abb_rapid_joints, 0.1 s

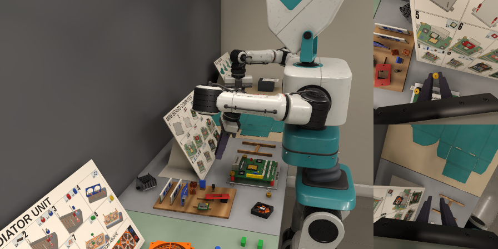R joints 98 71 -88 122 -83 97 128, 370 -310 168, 0 0 -100, -97 -23 0, 26. L joints 98 18 -105 120 74 -79 -53, 385 27 89, 28 0 -96, 36 -93 11, 18. Torso joints 399. Base. Camera 82 1303 722, 30 -88 -36, -95 -31 -3
T_ROB_R: MoveAbsJ [97.7,71.4,-88.0,121.8,-83.0,96.6,127.6], vmax, fine, tool0;
T_ROB_R: g_MoveTo 26.4;
T_ROB_L: MoveAbsJ [97.9,17.5,-104.5,119.8,74.2,-79.5,-53.2], vmax, fine, tool0;
T_ROB_L: g_MoveTo 18.2;
Set_torso [399.3];
Set_base [0.0,0.0,0.0];

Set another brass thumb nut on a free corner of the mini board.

T_ROB_R: MoveAbsJ [97.6,71.4,-88.1,121.8,-83.0,96.5,127.6], vmax, fine, tool0;
T_ROB_R: g_MoveTo 26.0;
T_ROB_L: MoveAbsJ [97.0,15.7,-101.1,117.1,79.2,-81.5,-35.8], vmax, fine, tool0;
T_ROB_L: g_MoveTo 0.0;
